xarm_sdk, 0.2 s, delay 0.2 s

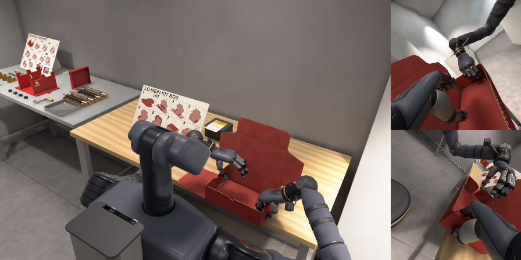R 503 -139 833, 0 6 -100, 1 100 6, 3, tips 16 39 123, 19 57 125, 5 56 125, -12 57 120, -27 56 109. L 557 25 914, 12 -45 -89, -12 88 -46, 66, tips 15 -6 125, 21 -87 125, 4 -87 125, -13 -88 122, -27 -89 109. Base. Camera -378 -363 1696, 74 46 -50, 54 -84 2
right.set_servo_cartesian([503.4, -138.9, 832.7, 176.8, 0.2, 179.5])
right.set_gripper_position(24)
right.move_thumb(15.9, 38.9, 123.0)
right.move_index(18.9, 56.9, 124.8)
right.move_middle(5.3, 56.4, 124.6)
right.move_ring(-11.7, 56.8, 120.0)
right.move_little(-27.1, 56.1, 108.9)
left.set_servo_cartesian([556.8, 25.5, 914.3, -152.4, 2.7, -170.6])
left.set_gripper_position(585)
left.move_thumb(15.3, -6.4, 124.5)
left.move_index(21.2, -87.4, 125.0)
left.move_middle(3.8, -87.4, 125.1)
left.move_ring(-12.5, -88.0, 121.8)
left.move_little(-27.2, -88.5, 109.4)
base.move(0.0, 0.0, 0.0)

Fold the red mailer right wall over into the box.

right.set_servo_cartesian([503.6, -139.1, 831.8, 176.9, 0.2, 179.3])
right.set_gripper_position(0)
right.move_thumb(19.0, 74.7, 102.0)
right.move_index(20.2, 37.5, 115.8)
right.move_middle(4.7, 45.3, 119.2)
right.move_ring(-11.5, 55.0, 119.3)
right.move_little(-26.7, 55.1, 108.6)
left.set_servo_cartesian([581.0, -55.2, 901.0, -145.9, 0.2, -172.9])
left.set_gripper_position(583)
left.move_thumb(15.4, -6.7, 124.5)
left.move_index(21.2, -87.9, 125.3)
left.move_ring(-12.5, -88.3, 121.1)
left.move_little(-27.6, -90.3, 109.2)
